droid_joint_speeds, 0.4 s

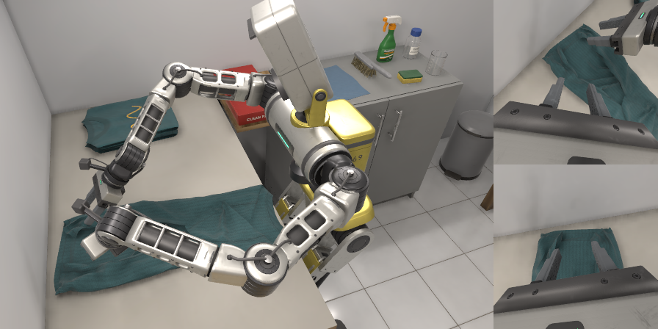R joints 104 18 -116 77 -116 50 72, 660 -77 921, 71 4 -71, 6 -100 0, 58. L joints 90 30 -74 66 -80 72 -28, 613 104 990, 27 -52 -81, -89 -47 0, 44. Torso joints 329. Base. Camera 480 738 1748, -24 -69 -68, -94 34 -1

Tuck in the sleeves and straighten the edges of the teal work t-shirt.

[-0.08, -0.17, -0.10, -0.14, -0.13, 0.01, 0.26, 0.44, -0.01, 0.00, 0.00, 0.00, 0.00, -0.01, 0.00, 0.60, 0.003, 0.000, 0.000, 0.000]
